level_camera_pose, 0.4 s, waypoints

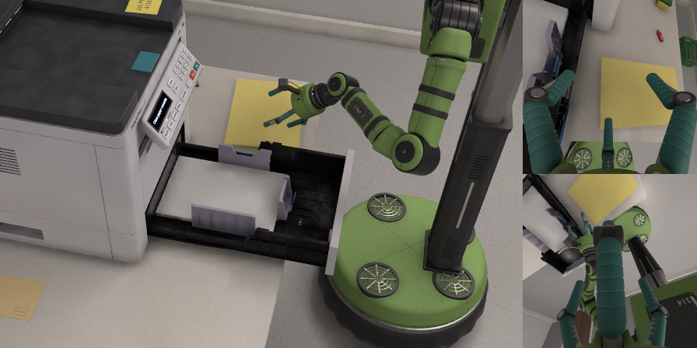R 167 957 1629, 0 100 0, 20 0 98, 102. L 87 1316 1519, -71 65 26, -24 -57 79, 102. Camera 2195, 3 71 70, 100 -4 0
R542739657500600500520500598102 L522829630429565526476443579102

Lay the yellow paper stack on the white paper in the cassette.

L529828645421553532508458590102
